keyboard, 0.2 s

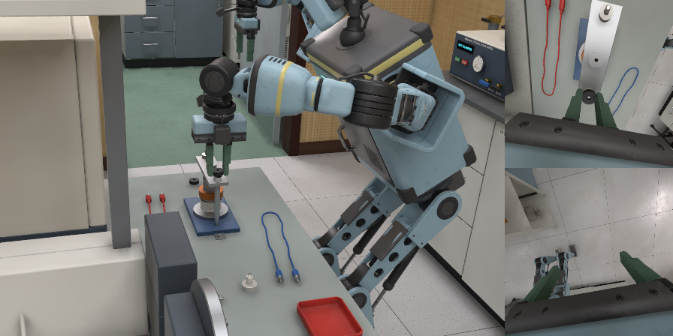R -5 500 2011, 0 100 0, -30 0 95, 110. L -52 564 1217, 0 100 0, 97 0 23, 23. Base. Camera 716, 2 42 91, 100 -4 0

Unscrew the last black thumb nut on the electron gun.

L> q26 x10
